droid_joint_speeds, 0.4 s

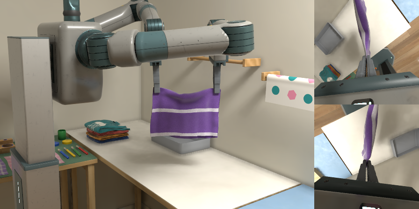R joints 98 47 -89 110 94 -88 -85, 597 -231 393, 11 8 -99, 53 84 13, 6. L joints 114 -2 -97 118 104 -79 84, 383 -95 394, 12 8 -99, -53 -84 -13, 5. Torso joints 818. Base. Camera -432 -1321 631, 54 82 -20, 83 -55 1

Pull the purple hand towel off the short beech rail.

[-0.13, -0.02, -0.07, -0.11, -0.10, 0.07, -0.49, 0.96, -0.12, -0.26, -0.13, -0.23, -0.10, 0.14, 0.42, 1.00, 0.001, 0.000, 0.000, 0.000]
